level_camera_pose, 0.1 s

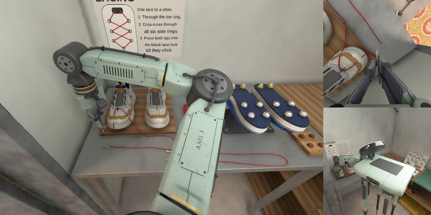R -237 398 375, -2 100 2, -63 0 -78, 5. Base. Head -17 41. Camera 516, 0 66 75, 100 0 0
R441600344498600502437500422005 B500500500 E500500

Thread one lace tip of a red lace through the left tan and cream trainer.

R442594358488598515465510407000
